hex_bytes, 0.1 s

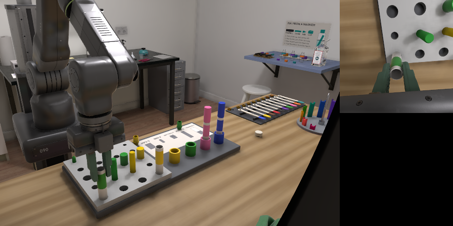R -153 361 505, 0 100 0, 79 0 62, 20. Camera 464, 0 39 92, 100 -1 0

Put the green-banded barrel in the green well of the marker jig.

8017FF773800800800D5E
